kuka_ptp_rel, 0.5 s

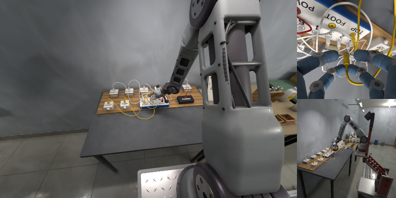R joints 2 40 123 -61 -31 -63, 800 95 159, 50 43 -75, -60 80 5, 22, tips 18 -19 131, 18 19 130, -18 9 145, -18 -9 146. Torso joints 517. Base. Head -6 45. Camera 231 182 692, 71 -7 -70, -10 -100 0

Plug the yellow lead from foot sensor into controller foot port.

PTP_REL {A1 -4.45, A2 -2.41, A3 6.30, A4 35.71, A5 4.14, A6 -16.00}
GRIP(22.4)
